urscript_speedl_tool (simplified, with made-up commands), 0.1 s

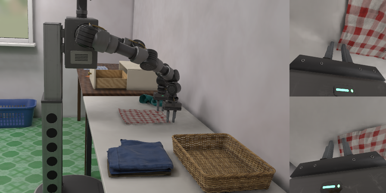R 204 653 2011, -3 100 -1, -97 -3 -22, 28. L 150 653 2247, -2 100 0, -98 -2 -22, 24. Base. Camera 666, 1 24 97, 100 -6 0

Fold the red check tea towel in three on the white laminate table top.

right: speedl(in_tool([-0.002, 0.011, 0.001, 0.00, 0.00, 0.00]), a=5)
right: rq_move(200)
left: speedl(in_tool([0.001, 0.011, -0.004, 0.00, 0.00, 0.00]), a=5)
left: rq_move(208)
set_base([0.000, 0.000, 0.00])
